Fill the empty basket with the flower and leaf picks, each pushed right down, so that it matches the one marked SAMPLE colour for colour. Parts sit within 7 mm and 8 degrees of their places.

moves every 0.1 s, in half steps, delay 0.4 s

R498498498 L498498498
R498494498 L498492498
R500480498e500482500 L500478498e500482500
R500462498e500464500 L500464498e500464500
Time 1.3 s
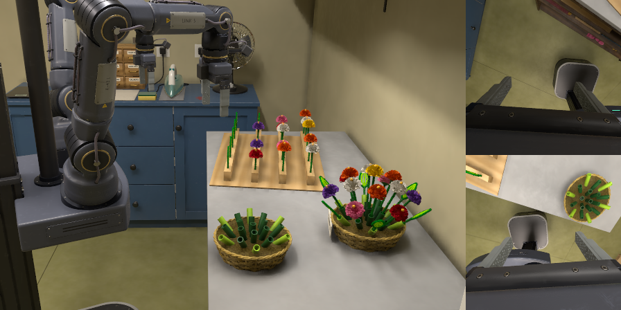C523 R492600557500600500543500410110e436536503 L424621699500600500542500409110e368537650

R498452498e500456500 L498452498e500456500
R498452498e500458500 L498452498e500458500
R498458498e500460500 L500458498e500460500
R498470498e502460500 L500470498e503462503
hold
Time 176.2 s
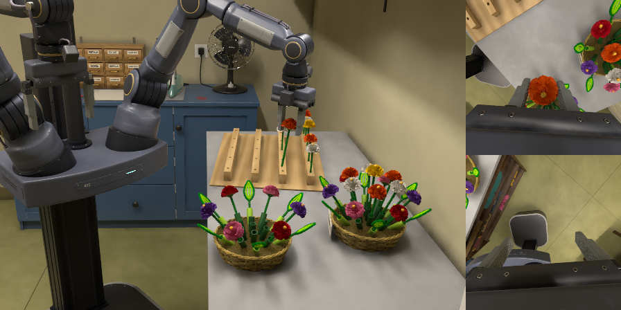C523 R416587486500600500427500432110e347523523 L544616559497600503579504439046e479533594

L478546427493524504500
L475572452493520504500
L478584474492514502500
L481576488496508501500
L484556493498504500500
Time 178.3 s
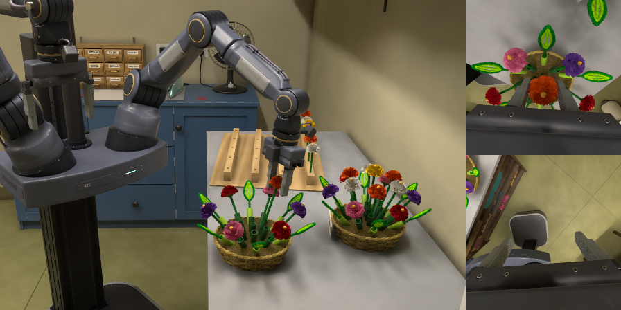C523 R416587486500600500427500432110e347523523 L533646525490599494554500416046e487550574

hold
L496506501500500500516
hold
hold
hold
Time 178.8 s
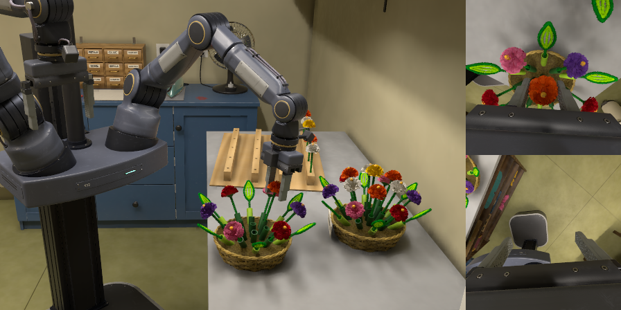C523 R416587486500600500427500432110e347522523 L533647524490599494554500416046e487550573

hold
L498502500
hold
hold
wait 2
L500476502
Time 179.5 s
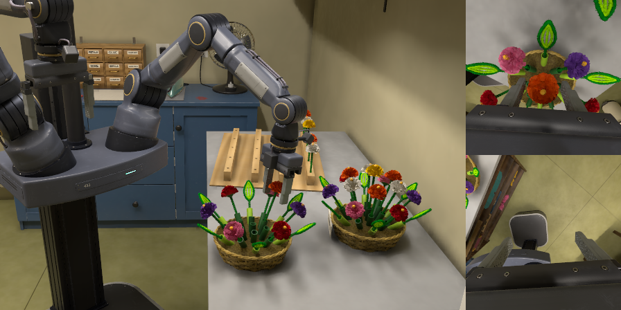C523 R416587486500600500427500432110e347523523 L532648524490599494554500416062e487551573

L504452507
L508434527
L514430552
L516446581502500500500
L516464601502498500500
L516476609502498498500
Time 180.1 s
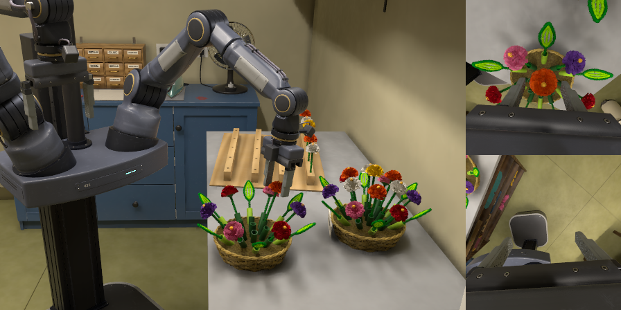C523 R416587486500600500427500432110e347523523 L533640526490599493554500416062e486547576

L516480611502498498500
L514484610502496500500
L514486612502496498500
L514490612503498497500
L514492612503498497500
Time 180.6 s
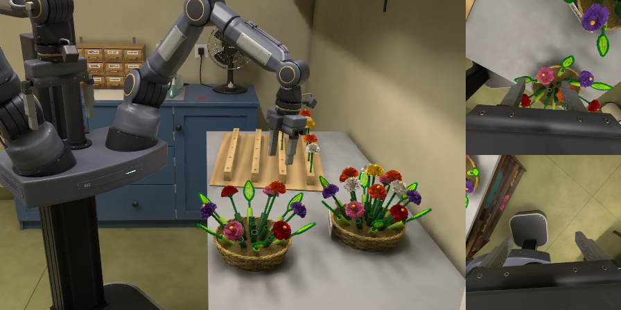C523 R416587486500600500427500432110e347523523 L538630552491599494555500416062e484536593

L514492612502496498500
L514494610502496498500
L514496612
L515496613503498497500
L514498610503496497500
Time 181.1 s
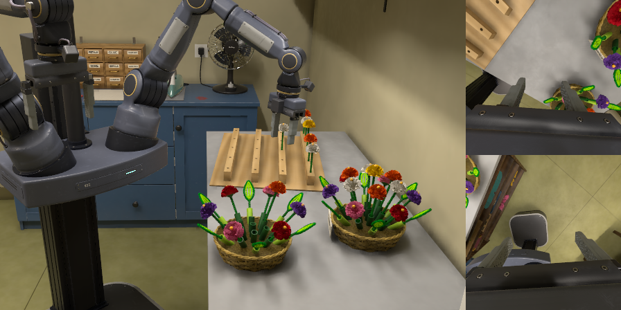C523 R416587486500600500427500432110e347523523 L542628582494600495557500418062e481531608

L512500612
L514502612502496498500
L514502612502496498500
L513506608502496498500
L512508612503498497500
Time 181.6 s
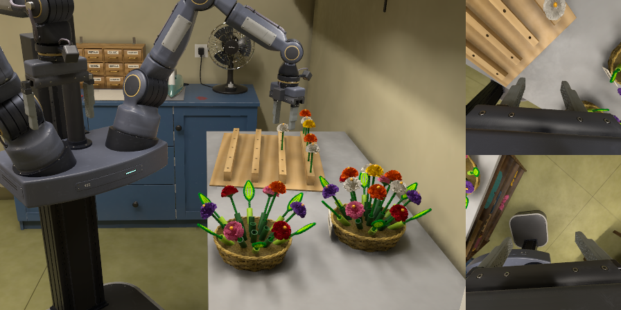C523 R416587486500600500427500432110e347523523 L546627612496600497559500420062e481530618

L514510610503498497500
L513512608502496498500
L514518610502496498500
L513524606502498498500
L512532602502498498500
